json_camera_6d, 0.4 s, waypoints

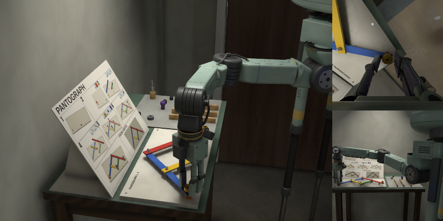R 63 200 1122, 1 91 42, 67 31 -68, 36. Base. Camera 706, 0 -91 -42
{"arm": {"position": [0.063, 0.200, 1.122], "rotation": [0.742, -0.289, 0.604, 0.670, 0.308, -0.676], "gripper": 0.036}, "base": [0.000, 0.000, 0.000]}

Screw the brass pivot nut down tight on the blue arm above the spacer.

{"arm": {"position": [0.063, 0.200, 1.122], "rotation": [0.744, -0.289, 0.603, 0.669, 0.308, -0.677], "gripper": 0.000}, "base": [0.000, 0.000, 0.000]}
